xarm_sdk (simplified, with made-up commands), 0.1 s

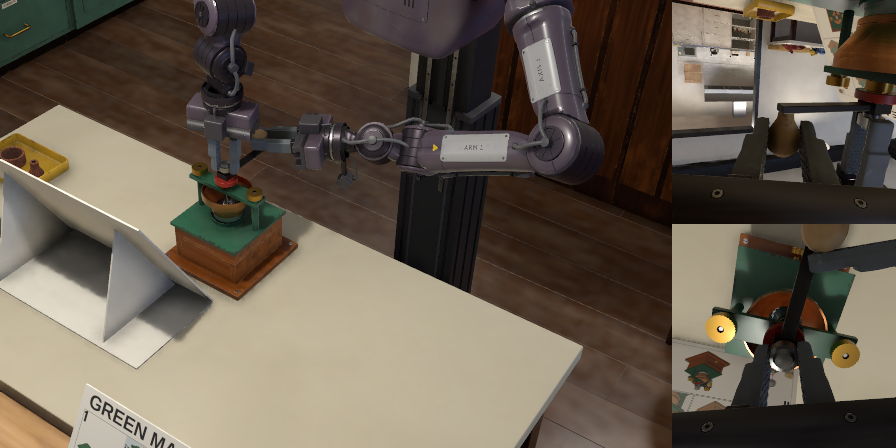R 468 -77 205, 0 0 -100, -42 91 0, 22. L 373 -85 206, 48 -87 -12, 88 48 0, 25. Base. Camera 1402 938 1200, -60 -49 -63, -65 76 3
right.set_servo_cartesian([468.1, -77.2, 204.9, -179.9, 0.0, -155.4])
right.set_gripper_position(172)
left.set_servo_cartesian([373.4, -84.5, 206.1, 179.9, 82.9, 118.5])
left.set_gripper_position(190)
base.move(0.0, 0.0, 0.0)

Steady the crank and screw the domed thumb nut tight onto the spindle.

right.set_servo_cartesian([468.0, -76.9, 205.2, -179.9, 0.0, -181.9])
right.set_gripper_position(288)
left.set_servo_cartesian([373.7, -84.5, 206.1, 180.3, 83.0, 118.9])
left.set_gripper_position(121)
